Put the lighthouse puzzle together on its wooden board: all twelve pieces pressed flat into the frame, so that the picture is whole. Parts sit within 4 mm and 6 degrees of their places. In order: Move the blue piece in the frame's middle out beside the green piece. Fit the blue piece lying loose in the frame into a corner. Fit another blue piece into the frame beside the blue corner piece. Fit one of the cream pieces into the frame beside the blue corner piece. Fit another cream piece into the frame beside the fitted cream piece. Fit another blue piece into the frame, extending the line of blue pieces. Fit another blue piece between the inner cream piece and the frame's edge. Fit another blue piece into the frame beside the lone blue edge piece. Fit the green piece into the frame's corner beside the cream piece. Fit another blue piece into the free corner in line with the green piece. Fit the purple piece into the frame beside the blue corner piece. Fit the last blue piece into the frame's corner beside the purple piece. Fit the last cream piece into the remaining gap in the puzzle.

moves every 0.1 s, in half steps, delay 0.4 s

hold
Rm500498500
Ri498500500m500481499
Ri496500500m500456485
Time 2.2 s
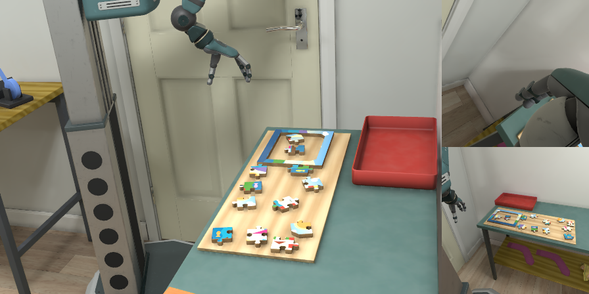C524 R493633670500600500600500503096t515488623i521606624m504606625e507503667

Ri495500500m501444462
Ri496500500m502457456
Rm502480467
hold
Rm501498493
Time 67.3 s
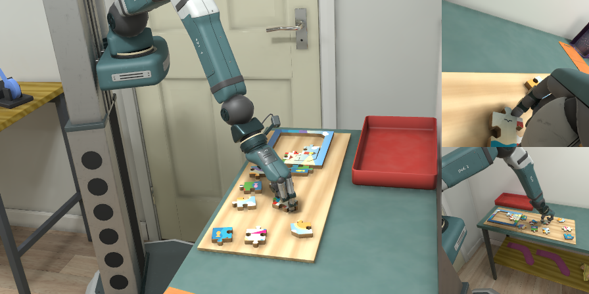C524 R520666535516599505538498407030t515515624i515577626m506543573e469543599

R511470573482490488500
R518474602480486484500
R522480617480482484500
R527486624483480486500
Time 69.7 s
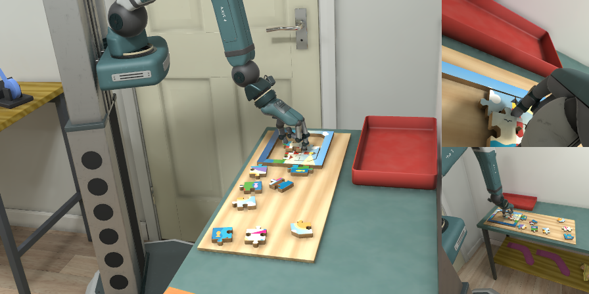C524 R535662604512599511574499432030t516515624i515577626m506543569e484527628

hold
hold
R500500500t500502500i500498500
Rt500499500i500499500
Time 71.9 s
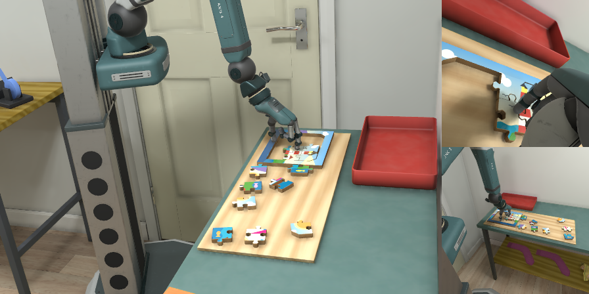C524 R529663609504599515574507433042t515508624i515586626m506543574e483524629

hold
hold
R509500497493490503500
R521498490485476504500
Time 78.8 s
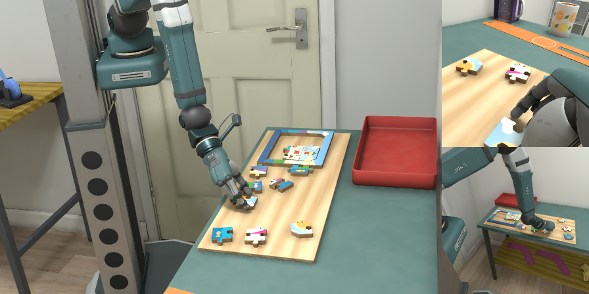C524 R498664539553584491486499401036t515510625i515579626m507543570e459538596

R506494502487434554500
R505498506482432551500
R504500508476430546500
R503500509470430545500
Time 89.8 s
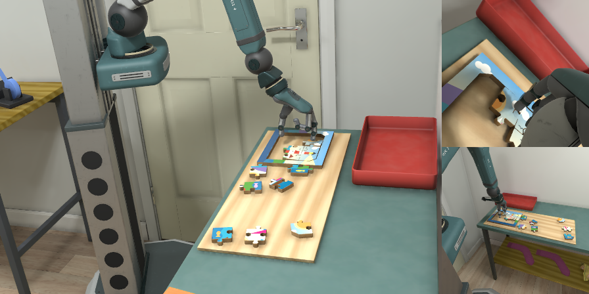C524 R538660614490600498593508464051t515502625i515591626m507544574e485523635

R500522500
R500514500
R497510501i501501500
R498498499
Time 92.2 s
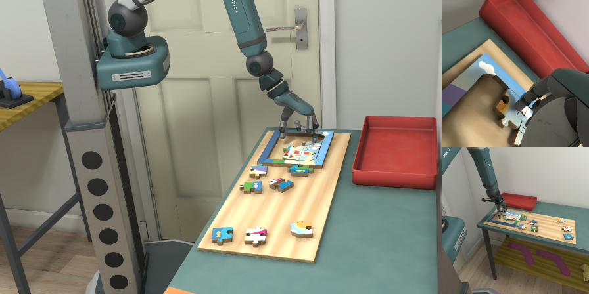C524 R539661614491600498593508465051t515502625i515591625m507544574e486525636

R498490499
R501502498
R501518498
R500526500
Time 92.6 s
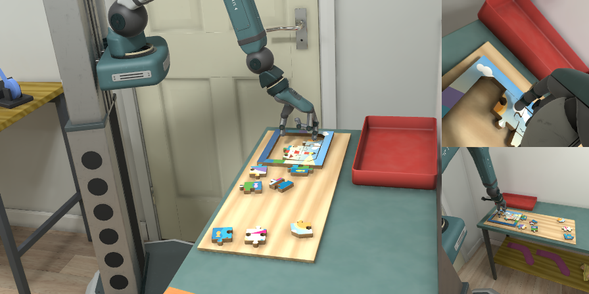C524 R539660615490600498593508465051t515502625i515591625m507544574e486524636

R500524500
R500516500
R497512501
R497498501
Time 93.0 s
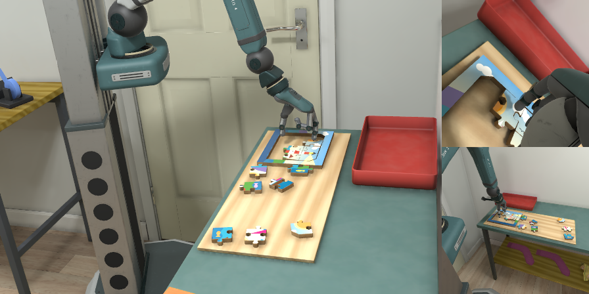C524 R539661614490600498593508465051t515502625i515591625m507544574e486524636

R497484501
R500482500
R500488500
hold
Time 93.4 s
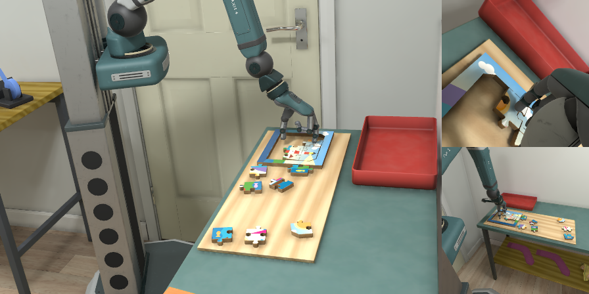C524 R539663614492600498593507465050t515502625i515590625m507544574e487526635

hold
R497498486497500498500t500494500i500506500
R495496468492500494500
R490496440485498490500i500505500
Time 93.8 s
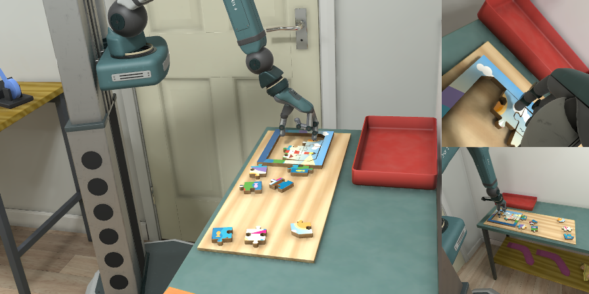C524 R539660614491600498593508465051t515502625i515591625m507544574e486524636

R487496419476496489500
R485500401474494492500
R485502393475496498500
R488506393478496504500
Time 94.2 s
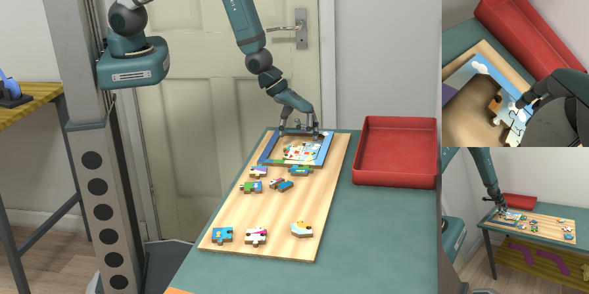C524 R539660611492600496593506465058t515498625i515596625m507544574e485524635

R489510403482494509500
R493510425489496509500
R493508449493498507500
R495504475
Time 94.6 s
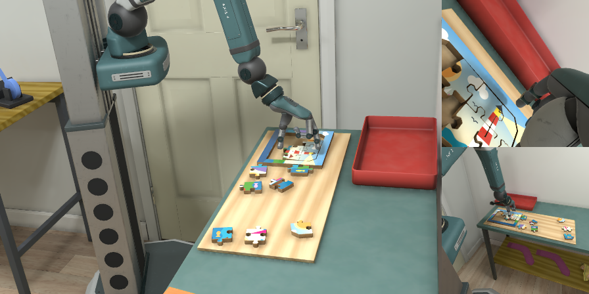C524 R537659592498598479595495468060t515496625i515598625m507544574e483526626

hold
R498500499
hold
R500502500t500503500i500495500
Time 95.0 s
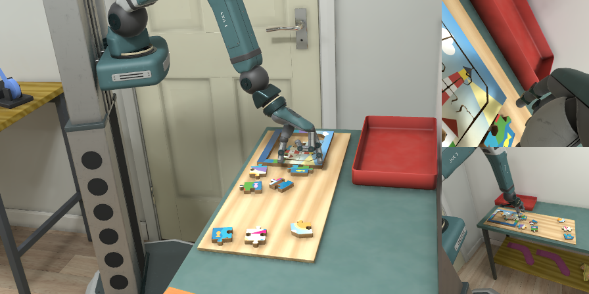C524 R535661576493595471596498471060t515496625i515598625m507544574e481530619

R500510500
R500518500
R500520500t500503500i500496500
R500518500i500495500
R500512500
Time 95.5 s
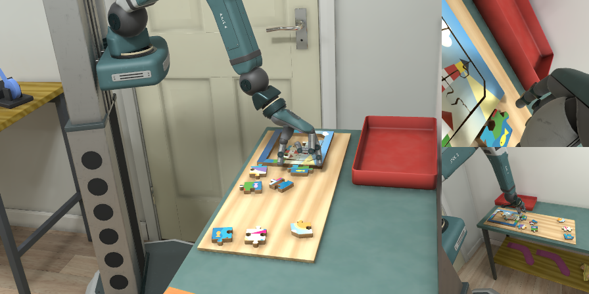C524 R535662575493595470596498471057t515497625i515595626m507544574e481531619

R500506500t500502500i500496500
Rt500502499i500495500
hold
Rt500503500i500495500
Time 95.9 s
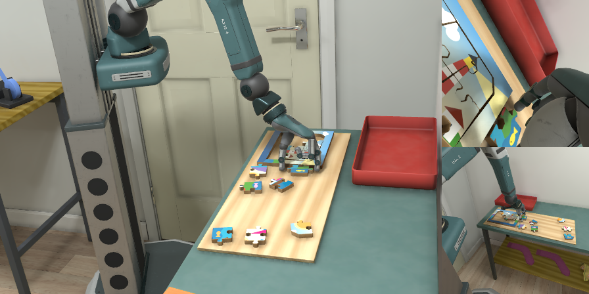C524 R535666575493595470596498471051t515501625i515589625m507544574e482534618

Rt500505500i500495500
R500494500t500506500i500495500
R501488498t500502500i500499500
R503480495t500503501i500497500m500500498
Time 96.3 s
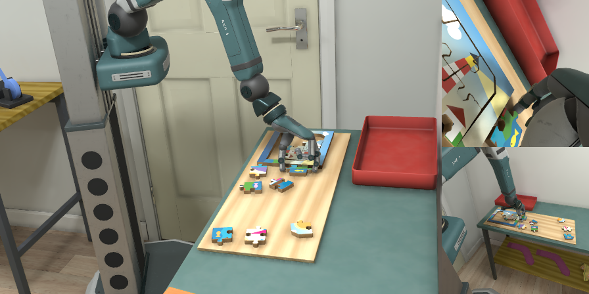C524 R534666575493595470596498471047t515502624i515584625m507544574e483534617

R505476486m500500497
R510482471502504501500i500496500
R514496459t500504500m500500497
R512512465500504500500
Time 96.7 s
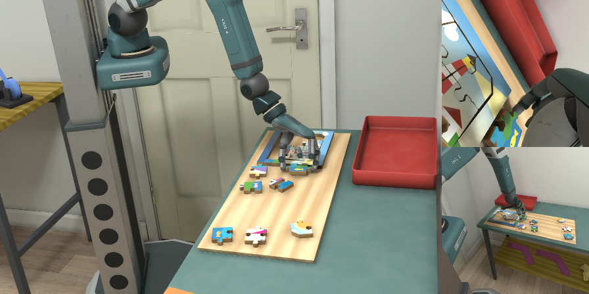C524 R535664575493595470596498471045t515503624i515583626m507544574e482533618

R506522480
R503520492
R501516498501502498500
R499508497508510496500
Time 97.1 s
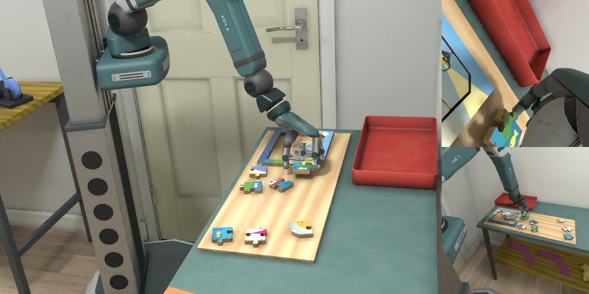C524 R537662569491595470595499469045t515504625i515583626m507544571e481533617

R499502497516522491500
R499498494527540485500
R497498493536554479500
R496500492539564471500
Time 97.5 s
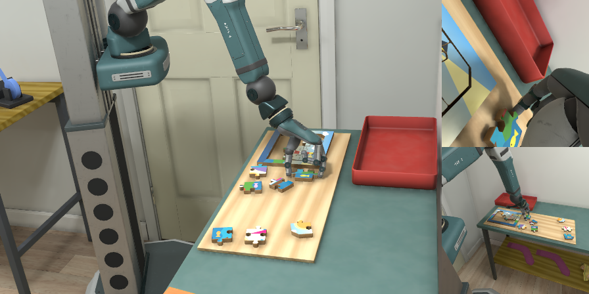C524 R537666567492595471594498467045t515504624i515583626m507544570e482537615

R496500492537568467500
R492502494534568460500
R491502496530566455500
R489504498525562452500
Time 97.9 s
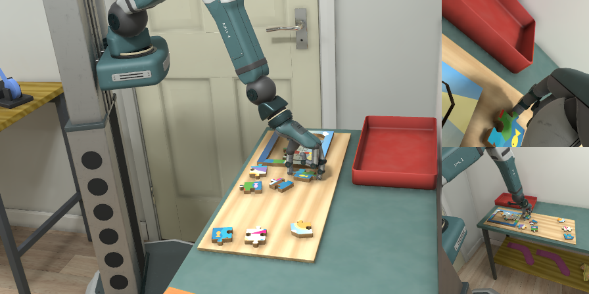C524 R537666567498600493580498440045t514504624i515583626m507544570e481537614

R489506498519554450500
R491506499514542459500t503504500m500500499
R493506500509528470500
R496504499504514483500
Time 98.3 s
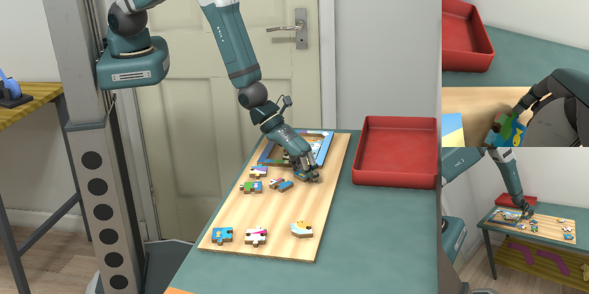C524 R537666567528595511542498409045t514504624i515583626m507544570e480537612

hold
Rt499503501
hold
Rt499503500i500497500
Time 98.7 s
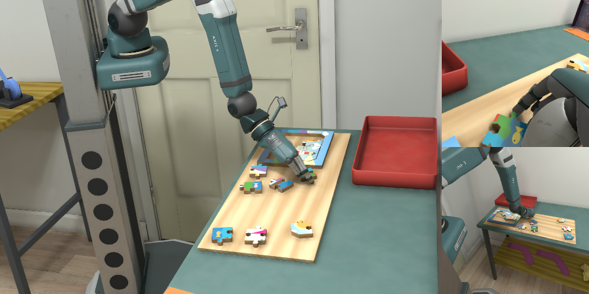C524 R537666567555583509517499401045t516504624i515583626m507544569e480541610

R500500500t500501500i500499500
R500498500t500499499i500501500
R500494500t500497500i500503500
R500490500t500495500i500505500
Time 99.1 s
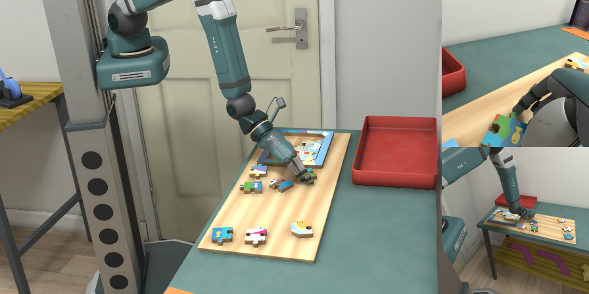C524 R536666566555583508516499401045t516504625i515583626m507544569e480541609

R500484500498496503500
R503480499496492509500t500501500i500506500m500500502
R504480501493480522500m500500504
R509484501488466535500
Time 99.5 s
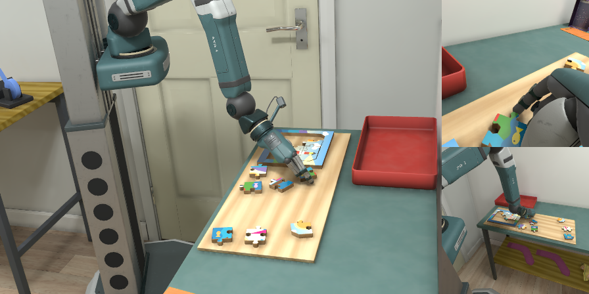C524 R536665566555583508516499401048t516502624i515584626m507544569e480541610

R509490504483450546500t499502500m500500503
R509494504478440550500
R508496506472434549500
R509498508466430542500
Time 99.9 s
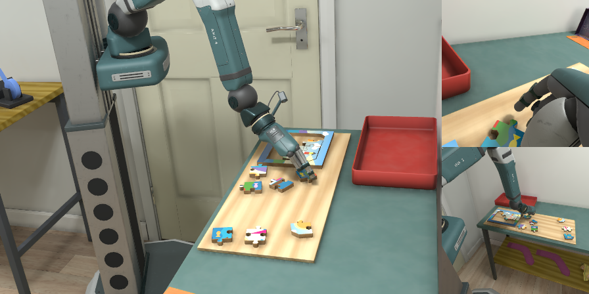C524 R537662566545589510526497403051t516501624i515591626m507544572e479537611

R508498510463428537500
R504500512459428532500m500500501
R501502513453430526500
R500504514447432522500
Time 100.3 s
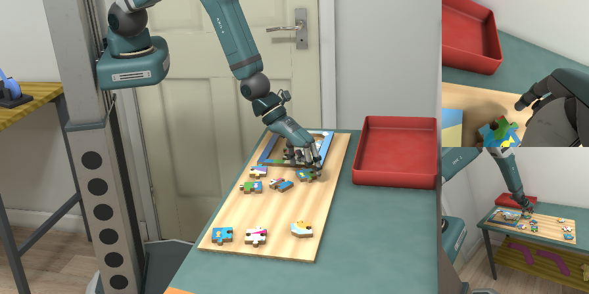C524 R537661567513599507559497420050t515502624i515591626m507544574e479534614

R497506515444438515500
R497506515444446511500
R498506511456462508500
R497504505468476505500
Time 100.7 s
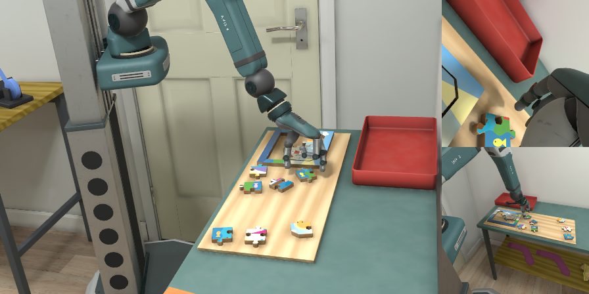C524 R537661568493596473594497465050t515502624i515591626m507544574e480533616

R498502503484488502500
R499500502
hold
hold
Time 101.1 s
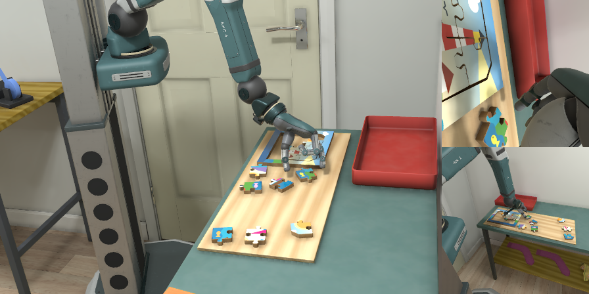C524 R537662569501580440600498499050t515502624i515591626m507544574e483535617

R500510500500500500500t500505500i500496500
R500518500
hold
R500506500t500504500i500496500
Rt500504500i500496500
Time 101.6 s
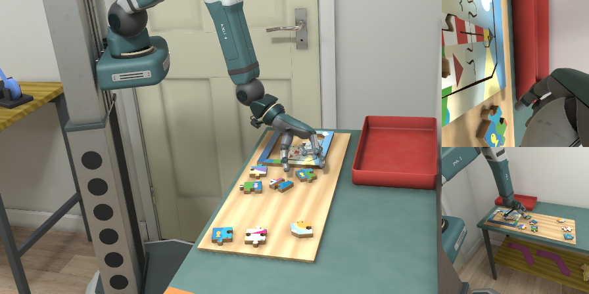C524 R537662569502577437600499502050t515502624i515591626m507544574e483536617

Rt500504500i500496500
Rt500504500i500496500
Rt500504500i500496500
R499506502t500504500i500495500
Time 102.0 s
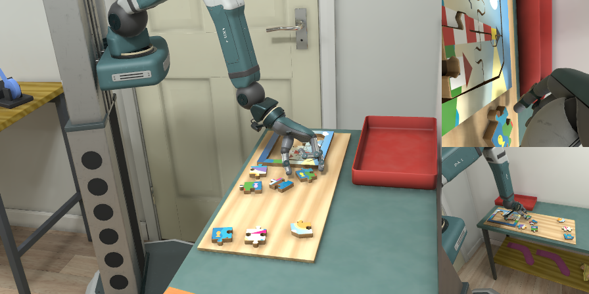C524 R537664569502577436600499502043t515507624i515587626m507544574e484538617

R500514500t500503500i500495500
R500512500t500503500i500495500
R500504500501502498500t500503500i500495500
R501498498513510499500t500504500i500494500
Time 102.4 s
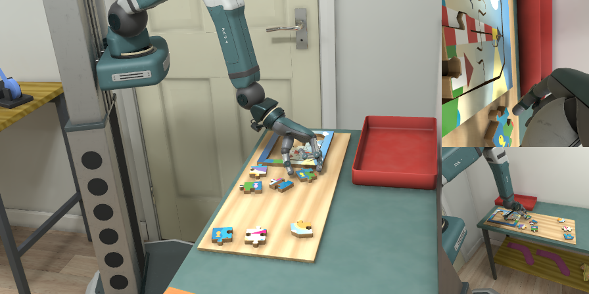C524 R537664569502577437600499502037t515511624i515582626m507544574e484538617

R502496497527520499500t500504500i500494500
R506496492545538494500t501504500i500494500
R505494489558556489500t501502500i500497500
R503496488563568482500t502503500i500497499m500500498
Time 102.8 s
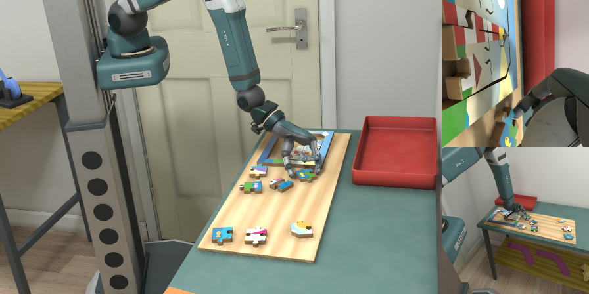C524 R537666569502577437600499502030t515515624i515576626m507544574e485540616

R502496489556570478500t503506500i501495499m500500497
R500498493541558479500t503505500
R501500496526542484500m500500497
R499500497514522490500
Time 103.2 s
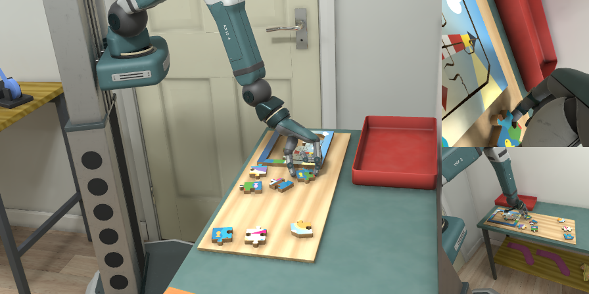C524 R537666569493592462597497477026t513517624i515572626m507544574e483537616

hold
hold
R500500500500500500500
Rt500503499i500496499m500500499
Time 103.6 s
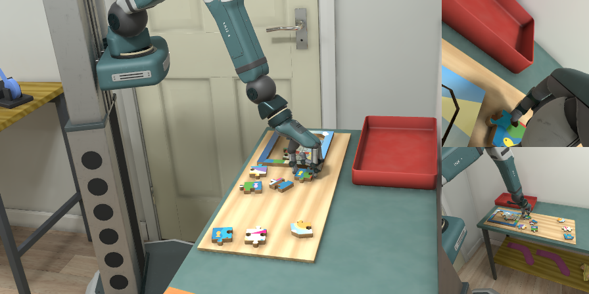C524 R537666569498600495579498439025t515518625i515572626m507544571e481536614

Rt500501500i500499500m500500499
Rt500499500i500501500m500500501
Rt500497500i500504500m500500501
Ri500503500
hold
Rt500501500i500502500m500500501
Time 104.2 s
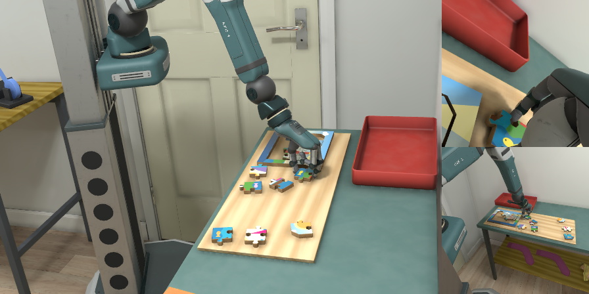C524 R537666568499600497577499436026t515517625i515572625m507544569e481536614

Rt500502500m500500502
Rt500503500i500501500m500500503
hold
hold
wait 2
